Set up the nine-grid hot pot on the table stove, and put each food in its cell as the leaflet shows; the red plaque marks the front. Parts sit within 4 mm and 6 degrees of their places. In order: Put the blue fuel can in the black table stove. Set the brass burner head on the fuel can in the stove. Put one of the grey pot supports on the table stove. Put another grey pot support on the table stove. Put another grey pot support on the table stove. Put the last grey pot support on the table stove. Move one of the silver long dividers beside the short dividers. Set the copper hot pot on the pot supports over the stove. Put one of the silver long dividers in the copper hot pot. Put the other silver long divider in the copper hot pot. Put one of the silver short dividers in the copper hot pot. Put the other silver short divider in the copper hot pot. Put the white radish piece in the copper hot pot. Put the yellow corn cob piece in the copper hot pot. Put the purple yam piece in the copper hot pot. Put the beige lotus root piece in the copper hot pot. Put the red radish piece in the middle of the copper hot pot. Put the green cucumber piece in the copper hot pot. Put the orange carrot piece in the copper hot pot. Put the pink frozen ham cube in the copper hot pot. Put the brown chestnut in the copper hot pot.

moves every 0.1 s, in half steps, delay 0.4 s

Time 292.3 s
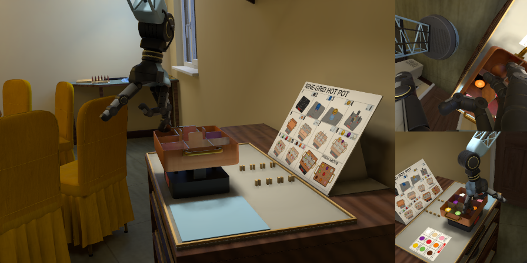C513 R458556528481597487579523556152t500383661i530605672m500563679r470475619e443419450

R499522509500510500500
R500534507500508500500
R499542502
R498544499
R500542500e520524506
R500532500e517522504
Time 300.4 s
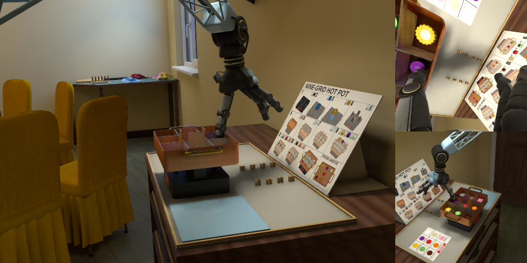C513 R534563543514599510583483553152t500407676i530625657m500590678r470624657e460443455

R507500500t500502501e503506502
Re502502501
hold
R498498499t500503501
R494496498t500504501
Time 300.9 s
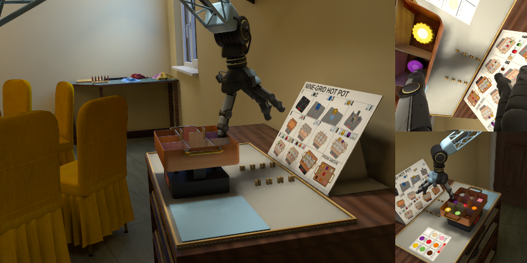C513 R535563544514599509583483553152t500405675i530625657m500590678r470624657e460444456

R491494499
R489490498
R491478499
R494466498t500499500
R496462499t500498500e490482493
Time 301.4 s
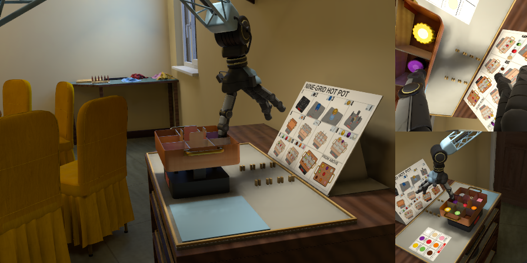C513 R535562543514599510583483553152t500408676i530625657m500590678r470624657e460443456

R496468499e493488493
R498480499
hold
hold
hold
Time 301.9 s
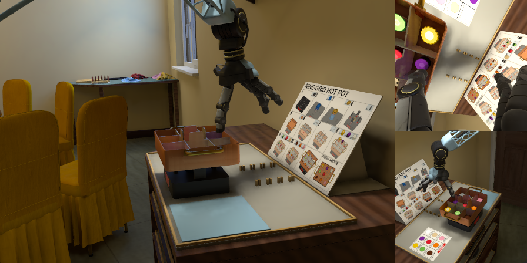C513 R533556543514598510583483553152t500407676i530625657m500590678r470624657e457439454

hold
hold
R497500512499510502500
R494500524498522503500
R490500541497534505500
R488502547496542507500
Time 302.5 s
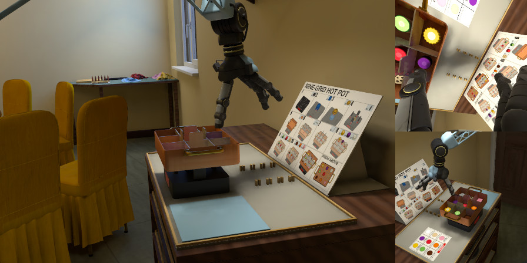C513 R533554543514599510583483553152t500407676i530625657m500590678r470624657e457439454

R488512547496544507500e504512563
R488524540497536505500
R493532522498520503500
R497530508
R500520500
